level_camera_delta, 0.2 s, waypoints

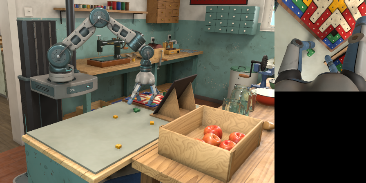R 53 442 1358, 0 100 0, 77 0 -64, 52, tips 0 -35 157, 124 0 139, 0 35 157, -124 0 139. Base. Camera 507, 1 28 96, 100 -3 0

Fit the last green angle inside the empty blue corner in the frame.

R472502480500500500495t500502500i500500500m500497499r500500500 B500500500
